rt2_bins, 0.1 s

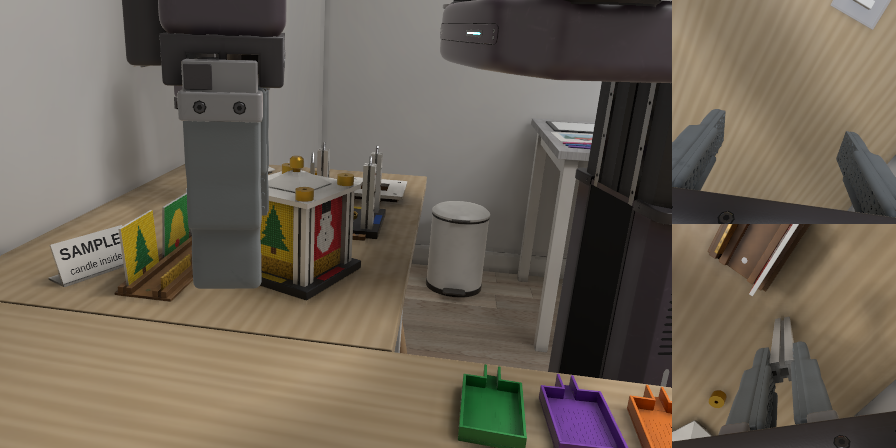R 512 -253 96, 0 0 -100, 86 51 0, 17. L 398 503 216, 0 0 -100, 0 100 0, 94. Base. Camera 372 799 314, -8 -94 -32, -100 8 3

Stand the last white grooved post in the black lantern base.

0 125 129 139 129 127 125 254 128 128 128 128 128 128 0 128 128 128
